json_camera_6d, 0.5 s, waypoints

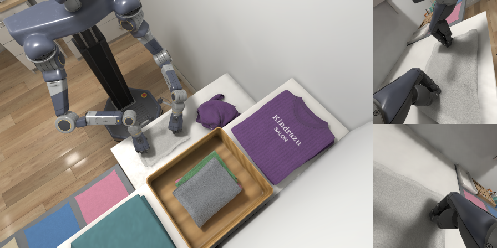R -228 136 1305, 0 37 93, 40 85 -33, 0, tips 14 45 124, 22 51 126, 4 47 125, -12 47 122, -27 49 109. L -75 30 1350, 1 37 93, 21 -91 36, 0, tips 14 -46 123, 22 -49 125, 4 -48 125, -12 -46 122, -28 -49 110. Base. Camera 1286, 0 -37 -93
{"right": {"position": [-0.228, 0.136, 1.305], "rotation": [0.914, -0.377, 0.147, 0.405, 0.851, -0.335], "gripper": 0.000, "thumb": [0.014, 0.045, 0.124], "index": [0.022, 0.051, 0.126], "middle": [0.004, 0.047, 0.125], "ring": [-0.012, 0.047, 0.122], "little": [-0.027, 0.049, 0.109]}, "left": {"position": [-0.075, 0.030, 1.350], "rotation": [-0.978, -0.191, 0.084, 0.209, -0.908, 0.362], "gripper": 0.000, "thumb": [0.014, -0.046, 0.123], "index": [0.022, -0.049, 0.125], "middle": [0.004, -0.048, 0.125], "ring": [-0.012, -0.046, 0.122], "little": [-0.028, -0.049, 0.110]}, "base": [0.000, 0.000, 0.000]}

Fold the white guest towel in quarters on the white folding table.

{"right": {"position": [-0.228, 0.136, 1.308], "rotation": [0.914, -0.377, 0.148, 0.405, 0.851, -0.335], "gripper": 0.000, "thumb": [0.017, 0.065, 0.115], "index": [0.020, 0.038, 0.121], "middle": [0.005, 0.040, 0.122], "ring": [-0.012, 0.047, 0.122], "little": [-0.027, 0.049, 0.109]}, "left": {"position": [-0.076, 0.031, 1.354], "rotation": [-0.978, -0.192, 0.084, 0.209, -0.908, 0.362], "gripper": 0.000, "thumb": [0.018, -0.062, 0.116], "index": [0.020, -0.036, 0.120], "middle": [0.005, -0.042, 0.122], "ring": [-0.012, -0.046, 0.122], "little": [-0.028, -0.049, 0.110]}, "base": [0.000, 0.000, 0.000]}
